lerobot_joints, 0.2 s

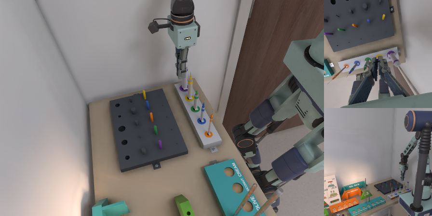R joints 31 27 20 116 -14 39 -12, 451 -104 143, 1 0 -100, 19 -98 0, 5. Torso joints 393. Base. Camera 538 466 608, -1 -67 -75, -99 9 -6
{"j1.pos": 31.1, "j2.pos": 27.2, "j3.pos": 20.3, "j4.pos": 116.0, "j5.pos": -14.4, "j6.pos": 38.7, "j7.pos": -12.3, "grip.pos": 4, "t1.pos": 393.0, "forward.pos": 0.0, "left.pos": 0.0, "turn_left.pos": 0.0}

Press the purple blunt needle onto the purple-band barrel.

{"j1.pos": 36.5, "j2.pos": 25.7, "j3.pos": 20.3, "j4.pos": 116.0, "j5.pos": -13.4, "j6.pos": 40.0, "j7.pos": -18.5, "grip.pos": 0, "t1.pos": 393.0, "forward.pos": 0.0, "left.pos": 0.0, "turn_left.pos": 0.0}
